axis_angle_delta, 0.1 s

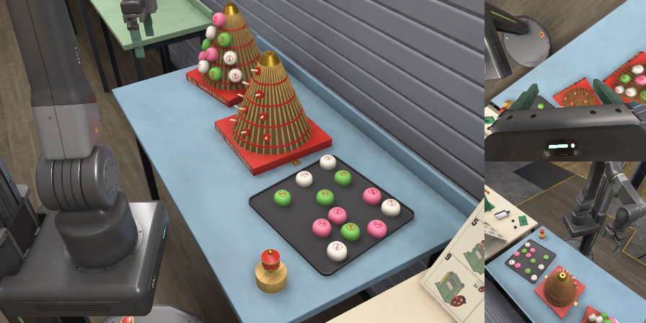R 106 447 362, 0 0 -100, 0 100 0, 110. Base. Camera 419 -619 864, -7 76 -65, 100 3 -6

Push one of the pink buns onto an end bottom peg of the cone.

position: 0.0 0.0 0.0; rotation: 0.97 -0.25 0.08 0.1
base: -0.2 0.5 -1.3
